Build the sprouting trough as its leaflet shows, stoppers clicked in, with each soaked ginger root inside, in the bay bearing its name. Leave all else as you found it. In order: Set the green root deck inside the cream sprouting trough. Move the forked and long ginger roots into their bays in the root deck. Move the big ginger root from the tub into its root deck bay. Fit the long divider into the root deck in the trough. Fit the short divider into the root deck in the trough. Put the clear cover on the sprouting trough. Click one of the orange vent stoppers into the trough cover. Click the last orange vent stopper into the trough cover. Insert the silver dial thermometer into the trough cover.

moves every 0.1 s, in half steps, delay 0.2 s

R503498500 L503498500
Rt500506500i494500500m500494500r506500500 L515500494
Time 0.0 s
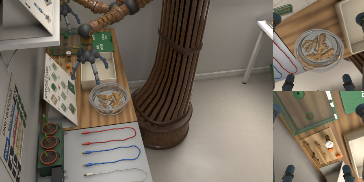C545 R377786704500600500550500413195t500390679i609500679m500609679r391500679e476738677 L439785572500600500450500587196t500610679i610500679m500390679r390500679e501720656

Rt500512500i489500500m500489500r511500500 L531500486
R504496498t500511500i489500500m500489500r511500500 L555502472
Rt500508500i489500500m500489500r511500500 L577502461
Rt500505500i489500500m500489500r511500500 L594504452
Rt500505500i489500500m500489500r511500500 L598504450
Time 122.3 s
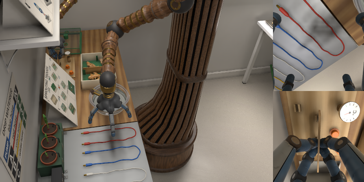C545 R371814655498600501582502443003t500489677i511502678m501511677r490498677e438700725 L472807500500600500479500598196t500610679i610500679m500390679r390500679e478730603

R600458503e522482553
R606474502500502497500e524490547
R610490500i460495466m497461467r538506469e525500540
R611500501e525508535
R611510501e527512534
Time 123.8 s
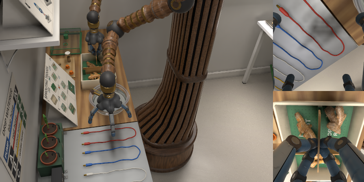C545 R438812656500600500581500441003t500489677i511502678m501511677r490498677e457705751 L472807500500600500479500598196t500610679i610500679m500390679r390500679e478730603

hold
hold
R501500498
R501502498502498501500
R501504498t501526481m496460467r537509470
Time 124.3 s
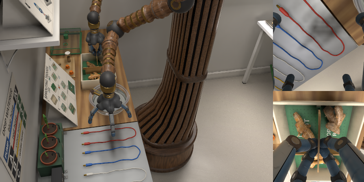C545 R438812656500600500581500441003t500489677i511502678m501511677r490499677e457705751 L472807500500600500479500598196t500610679i610500679m500390679r390500679e478730603

R501504498t501526481i460492466
R504506498t501526481r537510470
R504508498t501526481
R503508500t501526481
R503508500t501526481
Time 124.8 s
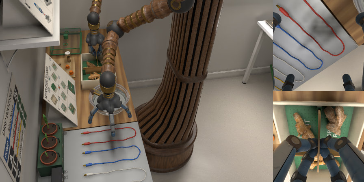C545 R438814656500600501581501442003t500489677i511501678m501511677r490499677e457705751 L472807500500600500479500598196t500610679i610500679m500390679r390500679e478730603

R501508498t501526480i460492465
R501510498t501526480
R504512498t501526480r537511470
R504512498t501526480i459492465
R503512500t501526480m495461467
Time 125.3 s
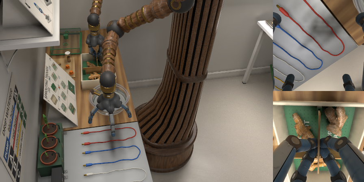C545 R438816656499600501581501442003t500489677i511501678m501511677r490498677e457707750 L472807500500600500479500598196t500610679i610500679m500390679r390500679e478730603

R501498498500500500500t502526480i459491465
R502494497502500501500t502526480r536512470
Rt502526480
Rt502526480
Rt502526480
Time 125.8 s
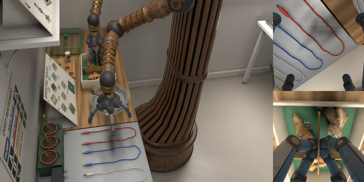C545 R438817656499600500581501442002t500489677i511501678m501511677r490499677e458707751 L472807500500600500479500598196t500610679i610500679m500390679r390500679e478730603

Rt502526480
Rt502526480
R502500497503500500500t502526480r536513470
R501500498t502526480m494461467
R500500497t502526480i459490464
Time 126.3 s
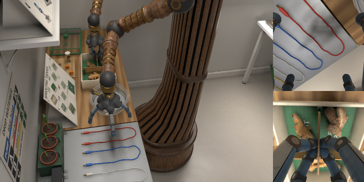C545 R438817656499600500581501442002t500489677i511501678m501511677r490499677e458707750 L472807500500600500479500598196t500610679i610500679m500390679r390500679e478730603

Rt502526480
R502498497t502526480r536513471
Rt502526480
R504500498t502526480
Rt502526480r536514471
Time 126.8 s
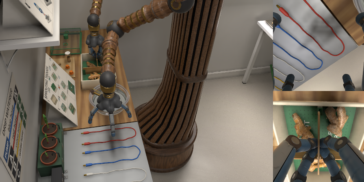C545 R438817656499600501581501442002t500489677i511501678m501511677r490499677e457707750 L472807500500600500479500598196t500610679i610500679m500390679r390500679e478730603

R507500498t502526480
Rt502526480
R506502499t502526480i459489464
R504500501t502526480m493461467
Rt502526480r536515471
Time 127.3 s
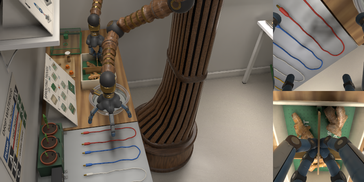C545 R438817656499600501581501442002t500489677i511501678m501511677r490499677e457707750 L472807500500600500479500598196t500610679i610500679m500390679r390500679e478730603

Rt502526480
R501500498t502526480
Rt502526480
R501498498t502526480
Rt502526480
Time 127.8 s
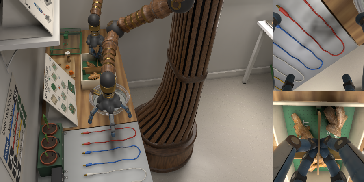C545 R438817656499600501581501442002t500489677i511501678m501511677r490499677e457707750 L472807500500600500479500598196t500610679i610500679m500390679r390500679e478730603

Rt503526481
Rt503526481r536516471
R501500498t503526481i459488464
Rt503526481
R498500499t503526480i459488463
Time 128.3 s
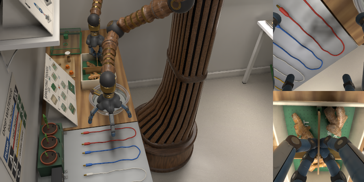C545 R438817656499600501581501442002t500489677i511501678m501511677r490499677e457707750 L472807500500600500479500598196t500610679i610500679m500390679r390500679e478730603

Rt503526480m492461467
R500498497t503526480
Rt503526480
R502500497t503526480
R505502497t503526480r535517471
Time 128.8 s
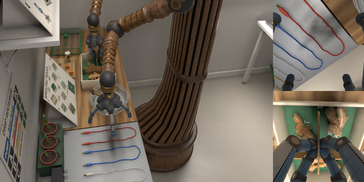C545 R438817656500600501581501442003t500489677i511501678m501511677r490499677e457707750 L472807500500600500479500598196t500610679i610500679m500390679r390500679e478730603

R508500496t503526480
Rt503526480
R508500499t503526480i458487463
R507500501t503526480
R506498502t503526480
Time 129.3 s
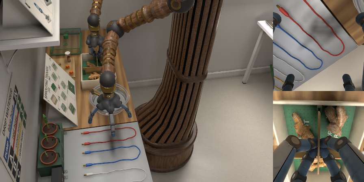C545 R438817656499600501581501442002t500489677i511501678m501511677r490499677e457707750 L472807500500600500479500598196t500610679i610500679m500390679r390500679e478730603

R503500502t503526480
R500500503t503526481r535518471
R499500502t503526480
R497498500t503526480m491461467
R497498498t503526481
